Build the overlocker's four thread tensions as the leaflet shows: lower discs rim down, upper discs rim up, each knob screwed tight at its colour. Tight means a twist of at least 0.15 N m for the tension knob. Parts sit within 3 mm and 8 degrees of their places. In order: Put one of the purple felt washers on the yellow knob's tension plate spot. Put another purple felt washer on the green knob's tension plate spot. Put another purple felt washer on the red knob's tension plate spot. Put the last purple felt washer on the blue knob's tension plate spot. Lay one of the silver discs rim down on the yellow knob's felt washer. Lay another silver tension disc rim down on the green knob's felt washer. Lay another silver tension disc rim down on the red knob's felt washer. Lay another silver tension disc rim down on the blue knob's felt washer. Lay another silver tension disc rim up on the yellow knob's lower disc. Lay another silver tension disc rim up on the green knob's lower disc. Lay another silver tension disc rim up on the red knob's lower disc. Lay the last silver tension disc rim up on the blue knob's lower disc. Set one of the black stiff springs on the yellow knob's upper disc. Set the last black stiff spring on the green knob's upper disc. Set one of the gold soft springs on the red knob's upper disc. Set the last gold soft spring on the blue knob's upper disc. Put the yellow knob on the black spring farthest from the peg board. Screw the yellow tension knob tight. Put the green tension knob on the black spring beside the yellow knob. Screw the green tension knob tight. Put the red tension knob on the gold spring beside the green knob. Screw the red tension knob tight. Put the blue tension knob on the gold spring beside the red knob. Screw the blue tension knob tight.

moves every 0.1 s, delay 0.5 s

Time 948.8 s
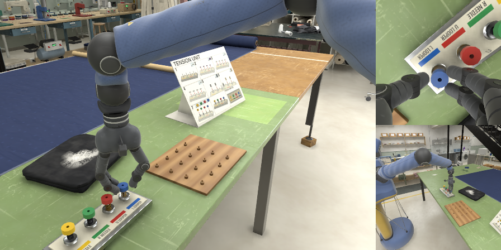C526 R456621421500600501404500471025t500474676i515522678m485521679e560498416

R501470498500500500500t500495500e499479491
R504463496t500498500m500502500e505482493
R510460493e512485495
R516462490e516483495
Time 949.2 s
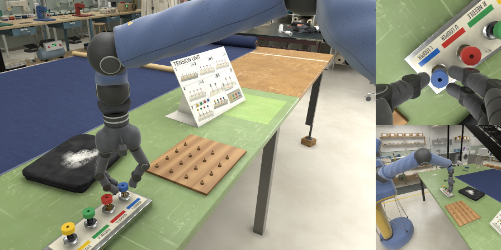C526 R456620421500600501404500471028t500474676i515525678m485525679e560498416

R520467488499500499500e516477491
R519474487e514481492
R516482489
R510489493
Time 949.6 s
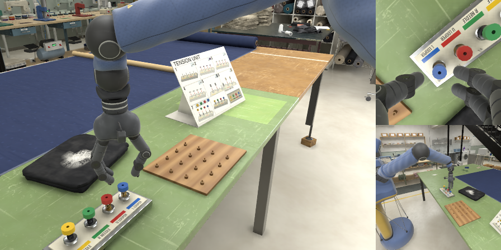C526 R456609421499600501404499471044t500466676i515533678m485533678e562489412

R505494496
hold
hold
hold
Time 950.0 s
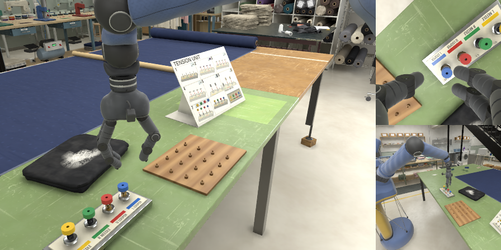C526 R464596416499600500404499471045t500466676i515533678m485533678e570480410

hold
hold
R500498498
hold
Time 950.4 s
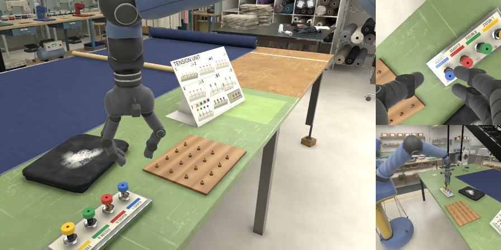C526 R466593415500600500404500471045t500466676i515533678m485533678e573479409

hold
R501498499
hold
hold
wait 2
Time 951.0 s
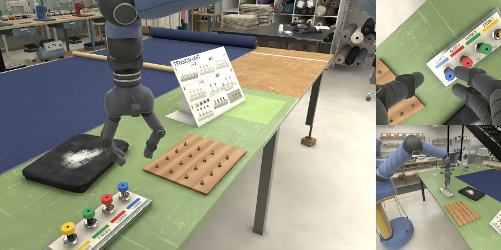C526 R466593415500600500404500471045t500466676i515533678m485533678e573479409

hold
hold
hold
hold
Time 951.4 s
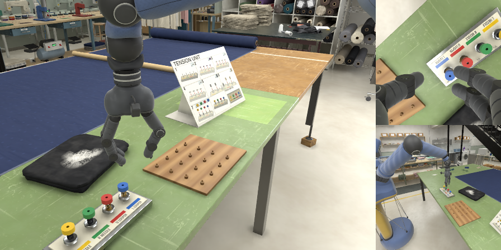C526 R466593415500600500404500471045t500466676i515533678m485533678e573479409

hold
hold
hold
hold
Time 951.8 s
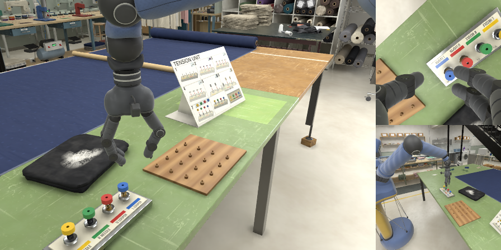C526 R466593415500600500404500471045t500466676i515533678m485533678e573479409

done
